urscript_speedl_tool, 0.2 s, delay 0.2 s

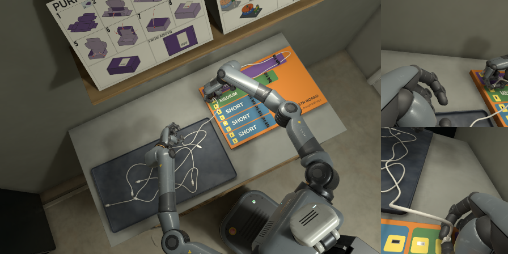R 36 1479 586, 7 94 -33, -99 4 -9, 0, tips 14 36 108, 24 51 110, 6 45 63, -14 43 56. L -118 1391 388, 73 64 25, 46 -18 -87, 9, tips 17 -28 107, 25 -64 109, 6 -44 75, -13 -41 66. Base. Camera 1508, -5 96 29, 100 5 0

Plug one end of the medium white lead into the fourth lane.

speedl(in_tool([-0.005, -0.003, 0.012, 0.00, 0.00, 0.00]), a=5) # right
rq_move(255) # right
set_thumb([0.000, 0.000, 0.000]) # right
set_index([0.000, -0.005, 0.000]) # right
set_middle([0.000, 0.000, 0.000]) # right
set_ring([0.000, 0.000, 0.000]) # right
speedl(in_tool([0.000, 0.000, 0.000, 0.00, 0.00, 0.00]), a=5) # left
rq_move(230) # left
set_thumb([0.000, 0.000, 0.000]) # left
set_index([0.000, 0.000, 0.000]) # left
set_middle([0.000, 0.000, 0.000]) # left
set_ring([0.000, 0.000, 0.000]) # left
set_base([0.000, 0.000, 0.00])
